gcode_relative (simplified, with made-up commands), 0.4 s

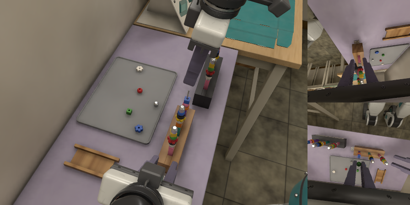R 372 -244 200, 12 -1 -99, 7 100 0, 14. L 384 -72 111, -5 -70 -71, 100 -7 -1, 28. Base. Camera 355 151 605, 14 -59 -79, -96 -27 3

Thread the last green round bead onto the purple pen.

T1 G91 G1 X0.5 Y0.1 Z-26.8 A0.0 B0.0 C0.0 S0.0
